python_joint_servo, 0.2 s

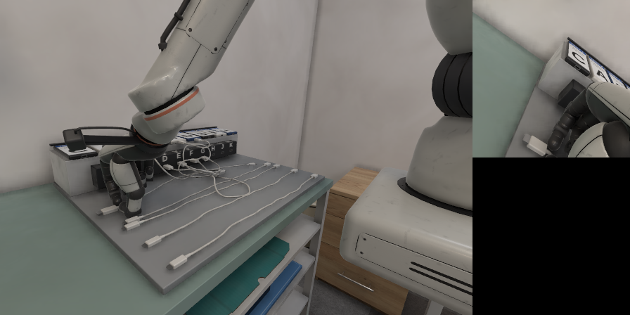R joints -40 31 119 -107 35 126, 578 304 9, 14 -1 -99, 99 -8 14, 0, tips 23 50 153, 26 81 157, 9 62 105, -14 57 94, -30 56 85. Torso joints 508. Base. Camera 123 486 254, 62 -74 -27, -76 -65 5
arm.servo_j([-0.704, 0.538, 2.069, -1.872, 0.616, 2.193])
arm.gripper.move(0.000)
arm.move_thumb(0.023, 0.050, 0.153)
arm.move_index(0.026, 0.081, 0.157)
arm.move_middle(0.009, 0.062, 0.105)
arm.move_ring(-0.014, 0.057, 0.094)
arm.move_little(-0.030, 0.056, 0.085)
torso.move(0.508)
base.move(0.000, 0.000, 0.000)

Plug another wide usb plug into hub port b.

arm.servo_j([-0.705, 0.557, 2.065, -1.897, 0.627, 2.212])
arm.move_thumb(0.024, 0.052, 0.155)
arm.move_index(0.026, 0.076, 0.157)
arm.move_ring(-0.014, 0.057, 0.093)
arm.move_little(-0.030, 0.056, 0.084)
